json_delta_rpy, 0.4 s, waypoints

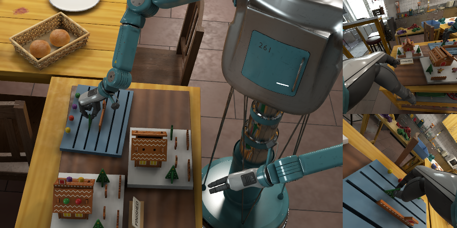R 391 -553 81, 0 -1 -100, 42 -91 0, 0, tips 16 39 123, 17 55 125, 7 43 71. L 499 45 242, -30 -40 -87, -79 61 -1, 96, tips 15 12 123, 21 -106 124, 4 -106 125. Base. Camera 1497 279 1624, -61 -28 -74, -49 87 8

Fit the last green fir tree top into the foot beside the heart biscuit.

{"right": {"position": {"x": -0.3, "y": 0.6, "z": 13.9}, "rotation": {"roll": 0.0, "pitch": 0.0, "yaw": 0.3}, "thumb": {"thumb_x": 0.7, "thumb_y": 8.8, "thumb_z": -2.7}, "index": {"index_x": 1.1, "index_y": -7.5, "index_z": -2.7}, "middle": {"middle_x": 0.0, "middle_y": 0.1, "middle_z": -4.4}}, "left": {"position": {"x": 0.1, "y": 0.1, "z": -0.2}}, "base": {"forward": -0.1, "left": 0.0, "turn_left": 0.0}}
